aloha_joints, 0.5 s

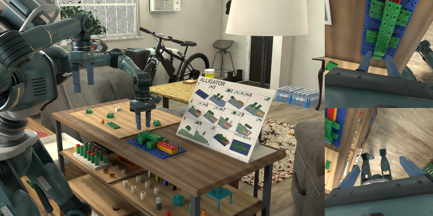R joints 125 39 -89 115 -56 98 -101, 332 -120 327, 0 0 -100, 0 -100 0, 110. L joints 92 48 -102 103 -91 79 16, 457 214 73, 0 0 -100, -64 -77 0, 40. Torso joints 382. Base. Camera 825 -1292 590, -18 95 -27, 98 18 -1
[1.599, 0.832, -1.784, 1.799, -1.595, 1.382, 0.274, 0.36, 2.175, 0.674, -1.559, 2.008, -0.974, 1.713, -1.761, 1.00, 0.382, 0.000, 0.000, 0.000]

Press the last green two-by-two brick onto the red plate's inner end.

[1.657, 1.199, -1.823, 2.069, -1.621, 1.408, 0.376, 0.42, 2.172, 0.676, -1.561, 2.013, -0.978, 1.709, -1.760, 1.00, 0.383, 0.000, 0.000, 0.000]
